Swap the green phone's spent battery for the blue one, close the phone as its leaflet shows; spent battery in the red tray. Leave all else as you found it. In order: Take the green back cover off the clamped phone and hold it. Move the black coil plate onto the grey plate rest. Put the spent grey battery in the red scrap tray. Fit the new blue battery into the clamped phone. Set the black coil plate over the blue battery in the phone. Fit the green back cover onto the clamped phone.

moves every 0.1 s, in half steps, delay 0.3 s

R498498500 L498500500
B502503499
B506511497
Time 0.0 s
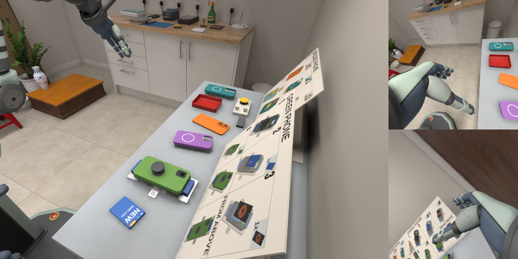C539 R442563281582486556557512419080t513490603i518589604m503590605r489590602e345537230 L452551407549587493528477407081t513510603i518411604m503411605r489410602e372509390

B512523495
R504500509 L504504509 B518533492
B523542490
B527549488
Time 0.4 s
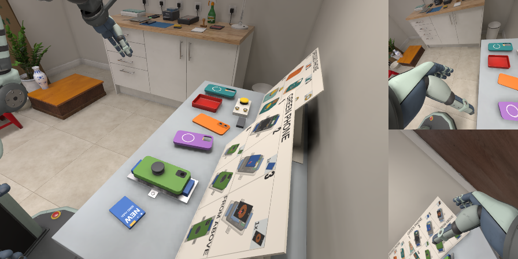C539 R444563281582485555557512419080t513490603i518589604m503590605r489590602e346537231 L454551407549587493527477407081t513510603i518411604m503411605r489410602e374509392

B530554487
B531555486
B530555486
B529552487
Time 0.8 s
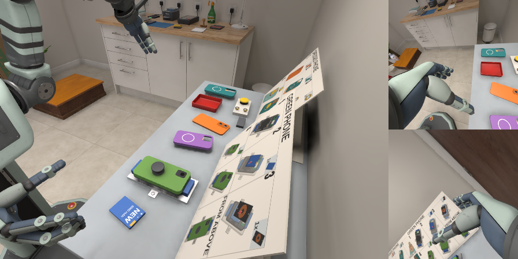C539 R458563294584486553554512417080t513490603i518589604m503590605r489590602e357537245 L472552420548587491525477406081t513510603i518411604m503411605r489410602e390509405

B526547489
B522540490
B517531492
B511520495
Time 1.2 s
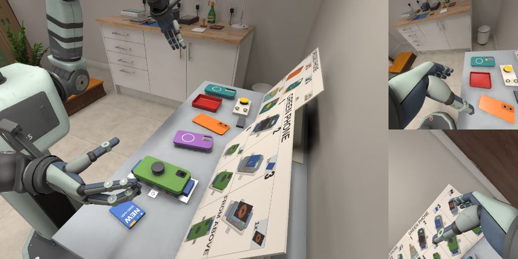C539 R475563308586486549551512415080t513490603i518589604m503590605r489590602e372537263 L494552433548587489521477405081t513510603i518411604m503411605r489410602e411509421

B505509498
hold
hold
hold
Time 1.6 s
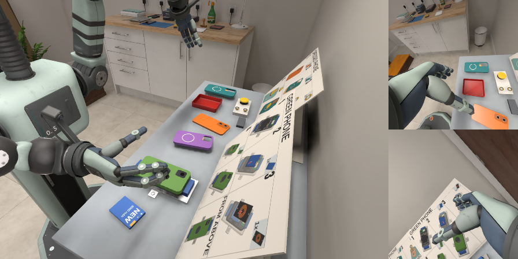C539 R484563315587486547549512414080t513490603i518589604m503590605r489590602e381537273 L506552440548587488519477405081t513510603i518411604m503411605r489410602e424509430

hold
hold
hold
hold
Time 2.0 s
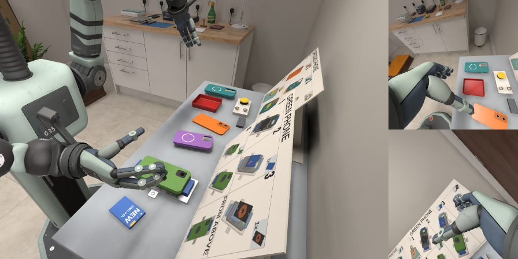C539 R483563314587485547549512414080t513490603i518589604m503590605r489590602e381537273 L505551439548587489519477404081t513510603i518411604m503411605r489410602e424509430

hold
Rm500497500
Ri498500500m500480498r500487501
Ri496500500m501457483r500463494
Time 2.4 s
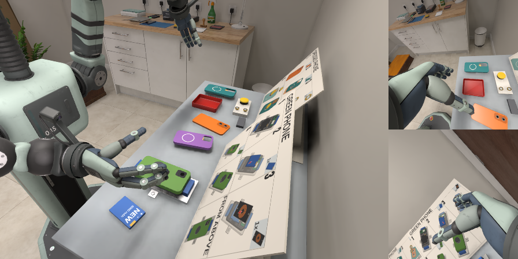C539 R483563314587486547549512414080t513490603i518589604m503590605r489590602e381537273 L505552439548587489519477404081t513510603i518411604m503411605r489410602e425509430

Ri495500500m502452463r502447471
Rm501469462r502458456
Rm501488476r502481462
Rr501496481
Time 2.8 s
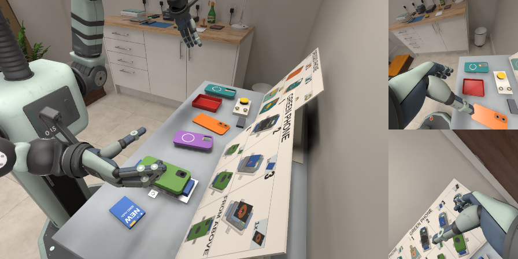C539 R483563314587486547549512414071t513490603i515589604m504558598r489565601e381537273 L505552439548587489519477404081t513510603i518411604m503411605r489410602e425509430

Rm500499495r500499494
Rr500499496
Rr500500497
Li501500500r500513501
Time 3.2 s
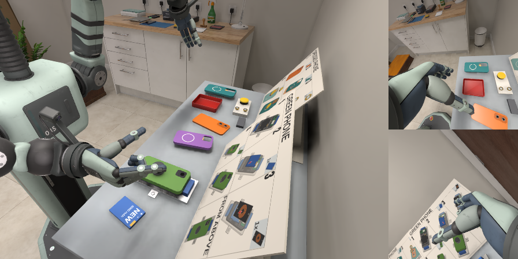C539 R483563314587486547549512414060t513489603i513587604m505537566r492534559e381537273 L505552439548587489519477404081t513510603i518411604m503411605r489410602e425509430

Li502500500m501500500r500537494
Lm502500500r502553471
Lr502542456
Lr502521463
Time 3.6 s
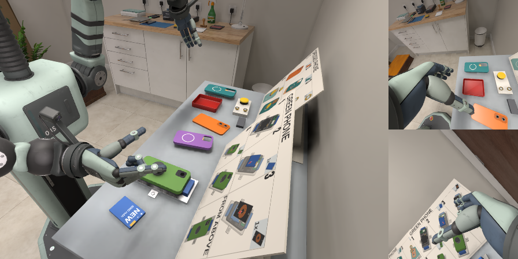C539 R483563314587486547549512414060t513489603i513587604m505537562r492534556e381537273 L505552439548587489519477404081t513510603i518411604m503411605r489417603e425509430

hold
Lr500501494
R499500502t500501500i500499500 L498500500t500499500i500504501m500501500r500500495
R497512513493492506500t500504501i500495501 L501518494499512504500t500496501i500507501m500504500
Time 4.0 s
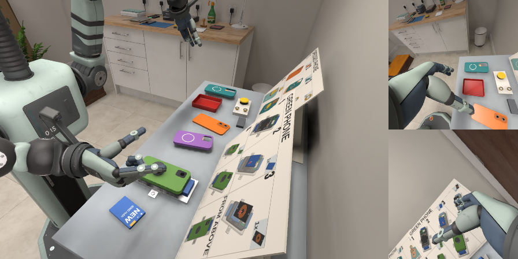C539 R483563314587486547549512414060t513489603i513587604m505537562r492534556e381537273 L505552439548587489519477404081t513510603i520411604m505411605r491466561e425509430

R492528527482484512500t500507501i500492501 L505540487496528511500t500493501i500507501m500508500e515506540
R486540538473474517500t500510501i500492500 L508556480494540518500t500492501i500505500m500510500e522510550
R484550547468468522500t500511501i500494499 L508564473494546520500t500493501i500505500m500505500e520510541
R483554549465466525500t500511500 L507568470494548520500t500495500m500505500e518510533
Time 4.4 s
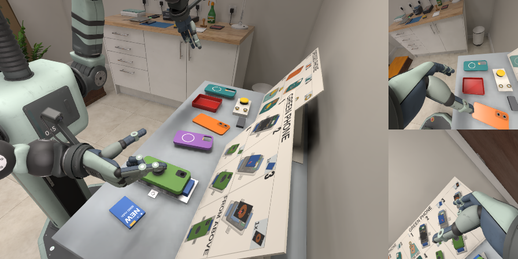C539 R483565316585490551552510415055t513492604i513582606m505537562r492534556e381538273 L505554438545588485513477404081t513508604i520416605m505413605r491467556e425509432

R483556549465466525500t500504500i500496499 L507566468494548520500t500491501i500504501m500504500
R485556551464466523500t500503500i500498500 L502560467492550518500t500501500i501500500m500501500
R487558552464466523500t500502500 L500550465489550515500t500499500m500501500
R492560553467468524500t500518499i501484499m500500499r500500498 L495538462488550511500t501481499i500509500m500510499r500499499
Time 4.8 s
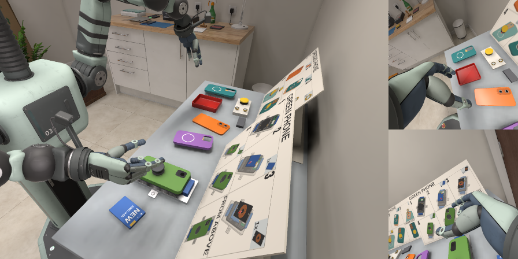C539 R480577326571518569570501428038t513504605i513574606m505537562r492534556e380539272 L507569431523592470484473405066t513500605i520422605m505421605r491467555e429511441

R498560552470470521500t500501500i500499500m501500500r500500499 L490530457488550509500t500502500i500499500m500501500r500499500
R504554544475476516500t500502500i500498500 L488522456485550506500t500503499i500499499r500500501
R510544533482482512500t500495500i500506500m500500501r500500501 L485518454484550504500i500496499
R507526521489490507500t500497500i500504500 L480512451484550502500
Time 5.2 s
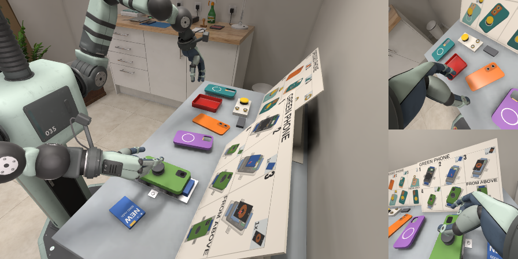C539 R477592338547547575585498448025t513513605i513565606m505537562r492534555e385535276 L506579422499591458453463420051t513490605i520426606m505427605r491466555e433514448

R500510508497496503500 L478510452481548498500m500499500
L476506450478548495500
L474504451478548493500
L473502453477546489500
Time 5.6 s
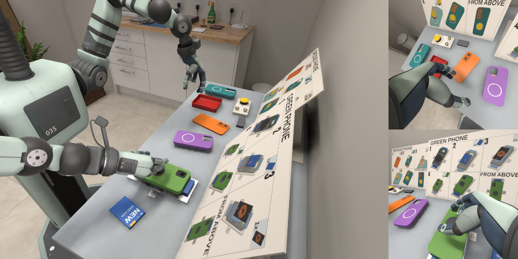C539 R479600344534559573591500458031t513509605i513570606m505537562r492534555e394533282 L502583411479585452429453448062t513498604i520423605m505423605r491466556e434517455

L471502455476544487500e519544557
L470500458474542484500e528560565
L469500462473540480500e525568564
L467500465472536476500e522574561
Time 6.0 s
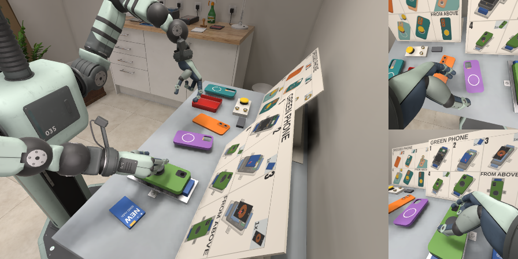C539 R478600344534559574591500458033t513508605i513571606m505537563r492534555e394533282 L496584400466579448413453485062t513498604i520423605m505423605r491466556e435522465

L468500466471534474500e521582557
L468500470470532470500e520586551
L469500474470530470500e514586544
L474500477473526473500e510574533
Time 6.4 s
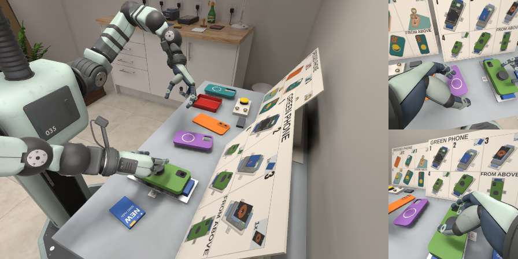C539 R478600344534559574591500458033t513508605i513571606m505537563r492534555e395533282 L489584392463573443407468520062t513498604i520423605m505423605r491466556e440536479

L477500483477522479500e505560523
L485498489487512487500e503536514
L493498496495504495500e503514503
hold
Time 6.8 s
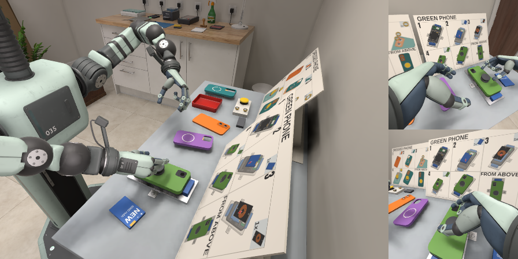C539 R478600344534559574591500458033t513508605i513571606m505537563r492534555e394533282 L484584386464568436410494544062t513498604i520423605m505423605r491466556e443554488

hold
hold
hold
R498498499
L496498499
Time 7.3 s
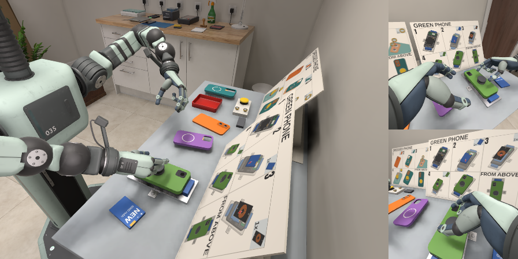C539 R478600344534559574591500458033t513508605i513571606m505537563r492534555e395533282 L483584385465567434412500547062t513498604i520423605m505423605r491466556e444559490

hold
R496498499
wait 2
R500514498
R501528496
R501534496500502500500
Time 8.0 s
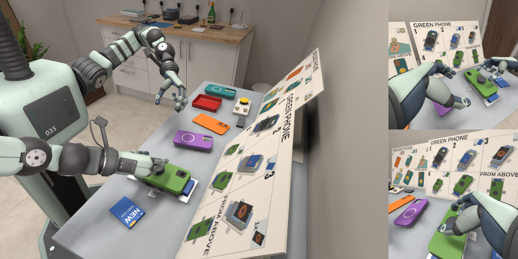C539 R478600344534559574591500458033t513508605i513571606m505537563r492534555e394533282 L482584385465567434412500547062t513498604i520423605m505423605r491466556e444559490

R499530496
R498528499
R496526501
R496516501
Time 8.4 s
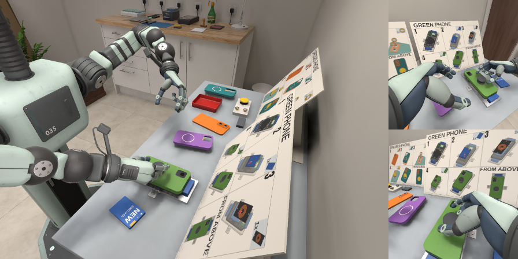C539 R479606344534559573590500457033t513508605i513571606m505537563r492534555e397536281 L483584385465567434412500547062t513498604i520423605m505423605r491466556e444559490

hold
hold
Rt500502500
Rt500505500i500497500
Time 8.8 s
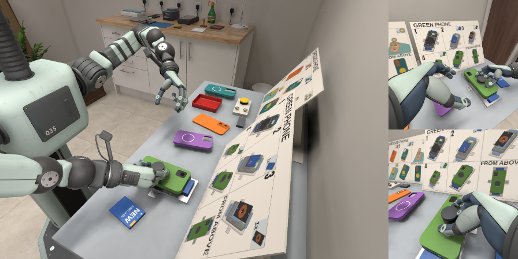C539 R479611344534559573590500457033t513508605i513571606m505537562r492534555e400539280 L483584385465567434412500547062t513498604i520423605m505423605r491466556e444559490

Rt500508500i500493500
Rt500511500i500490500
Rt500510500i500489500
Rt500503499i500495499
Rt501513496i501485496m500500498r500500498
Rt502521493i503477492m500500497
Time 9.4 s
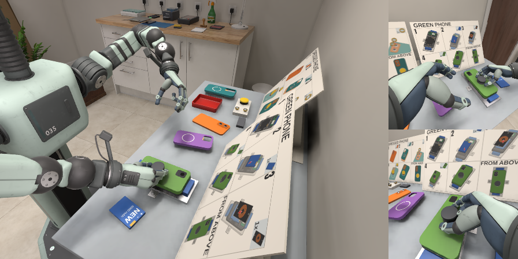C539 R479611344534559573590500457023t513515605i513565606m505537562r492534555e400540280 L482584385465567434412500547062t513498604i520423605m505423605r491466556e444559490

R498498499t502522493r500500497
Ri503479493m500500497 L496498499
Rt503523492i504476491m500500497r500500498
Rt502520494i503479493r500500498
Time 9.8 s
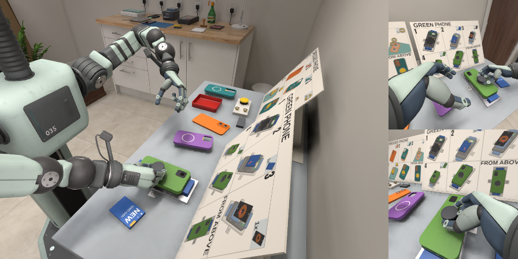C539 R479611344534559573590500457012t512522603i513558605m505537561r492534554e400540280 L483584385465567434412500547062t513498604i520423605m505423605r491466556e444559490

Rm500500497r500500498
R498488500t502521493i502478492r500500498
R498480499t503519494i503479493m500500498r500500498
R498474499t502516495i502482494m500500498r500501498
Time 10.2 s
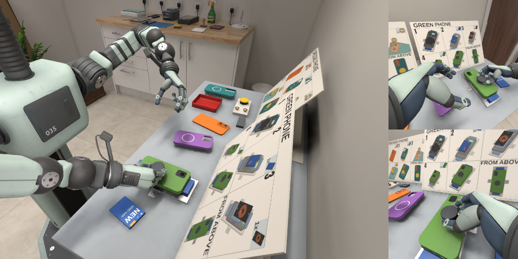C539 R479611343534559573590500457011t513523603i514558605m505537557r491534552e400540280 L482584385465567434412500547062t513498604i520423605m505423605r491466556e443559490

R498476499t501519494i501479493m500500498r500501498
R498472500
R498468500m500501498r500501498
R496466499
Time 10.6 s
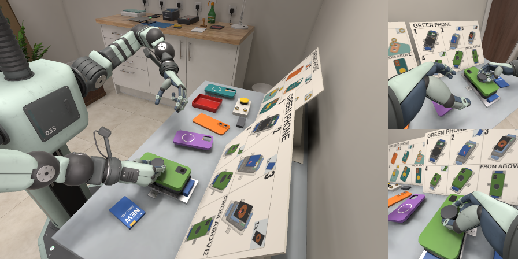C539 R479607344534559573590500457011t514523603i514558605m505537554r491534549e398537281 L482584385465567434412500547062t513498604i520423605m505423605r491466556e444559490

R498466499
R498480499
hold
hold
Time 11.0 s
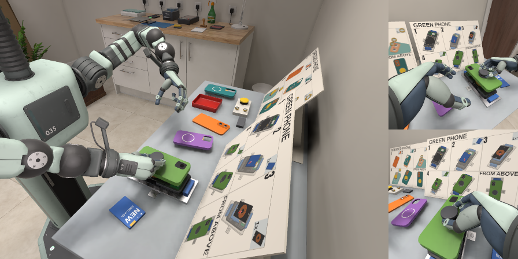C539 R479600344534559573591500457011t514523604i514557605m505538552r491535547e395533282 L482584385465567434412500547062t513498604i520423605m505423605r491466556e444559490

R486482483498502500500 L498504484504514491500
R473462463498506500500 L497510468506530482500
R462448443498508500500 L494512456509538475500
R454442435496508501500e401498472 L495514450510542473500
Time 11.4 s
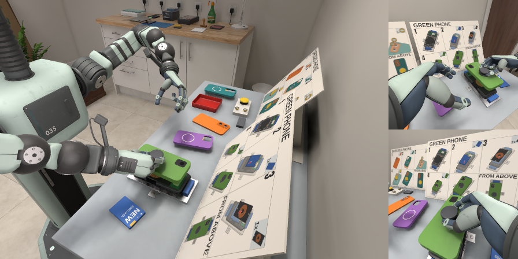C539 R478598343534559573590500457012t514523604i514557605m505538552r491536547e393532283 L482584385464567435413500548062t513498604i520423605m505423605r491466556e444559490

R451438431496510501500t502521493i503478492r500501500e398522460 L496514448510544471500
R451440429496510501500t502524491i503475490e402548451 L496514449510546471500
R453444429497510503500t502527489i504472488e415564452 L496516449510544473500
R452446427497510503500t502528488i502470486e430574457 L495516450510544473500
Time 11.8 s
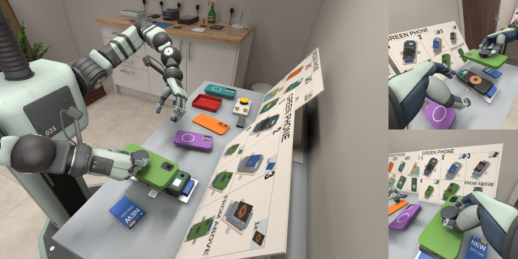C539 R470587331538561569588500452011t514523604i514557605m505538552r491536547e376530278 L482588376461578451432511572062t513498604i520423605m505423605r491466556e450551482

R450446427496510501500e442578464 L495514452510544473500
R451450429496510501500t504527489e457570473 L495514452510544473500
R459460440497510503500e473552482 L493516452510544471500
R469472456497508503500t503525490i505471488e487534489 L493518454508544472500
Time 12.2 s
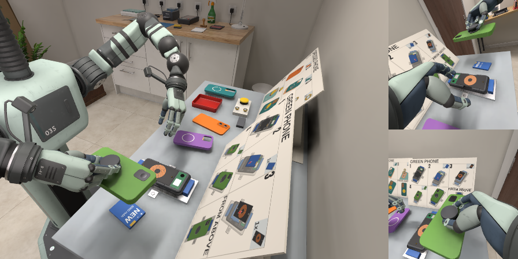C539 R460575315543563565584500445010t513524603i513558605m505538552r491536547e357543268 L482592365465589471464516592062t513498604i520423605m505423605r491466556e457544468

R484484477t503523491i505473489 L493522454508544473500
Rt502519493i504477491 L492526455510544473500
Rt501513497i503483495 L488530456510544473500
Rt501512497i503484495 L484534459508542473500
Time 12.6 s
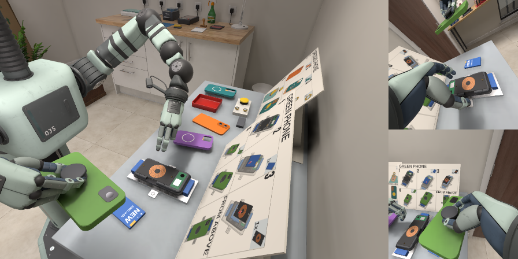C539 R452568303546564561580500440010t514525603i513558605m505538552r491536546e350556264 L481596355477597487500513599062t513498604i520423605m505423605r491466556e462538451

R497498503i503483495 L484536467507536478500
Rt501515496i503481494 L486532476506526482500
Rt501517495i503479493 L493520487504514489500
Rt501518494 L498506499
